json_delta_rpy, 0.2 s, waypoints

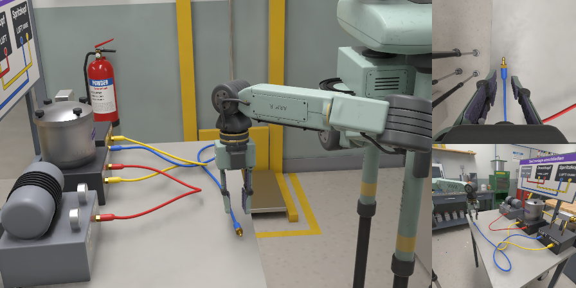R 505 143 918, -1 9 -100, 100 8 0, 29. Base. Camera 589 1200 1503, -4 -92 -38, -100 5 -3

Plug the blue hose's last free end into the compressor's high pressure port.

{"arm": {"position": {"x": -1.1, "y": -0.4, "z": -2.7}, "rotation": {"roll": -0.2, "pitch": -0.3, "yaw": 1.0}}, "base": {"forward": -0.2, "left": 0.0, "turn_left": 0.0}}
